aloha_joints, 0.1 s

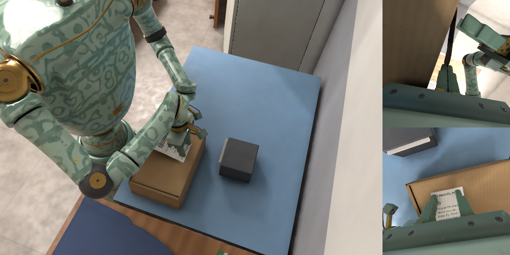R joints 65 11 -80 101 94 -120 113, 406 16 116, 13 2 -99, 21 -98 0, 40. L joints -5 28 -28 109 129 -54 14, 311 27 112, 20 -98 1, 14 4 99, 0. Torso joints 349. Base. Camera 726 -453 1063, -30 48 -83, 84 54 0
[-0.096, 0.491, -0.486, 1.894, 2.249, -0.939, 0.243, 0.00, 1.139, 0.192, -1.392, 1.771, 1.634, -2.086, 1.969, 0.36, 0.349, 0.000, 0.000, 0.000]

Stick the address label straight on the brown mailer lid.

[-0.096, 0.491, -0.486, 1.895, 2.249, -0.939, 0.243, 0.01, 1.124, 0.194, -1.393, 1.761, 1.611, -2.072, 1.950, 0.36, 0.349, 0.000, 0.000, 0.000]
